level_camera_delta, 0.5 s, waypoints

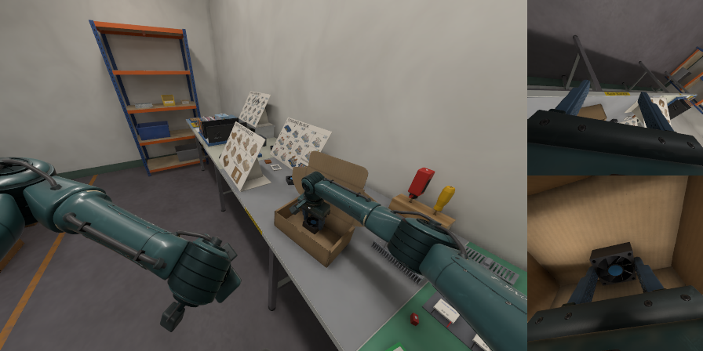R 198 514 513, 17 98 13, -66 1 75, 59. L -105 392 257, -11 81 58, -65 -50 57, 80. Base. Camera 545, 0 50 86, 100 0 0

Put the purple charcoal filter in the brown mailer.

R500488500500500500511 L500500500 B500500500
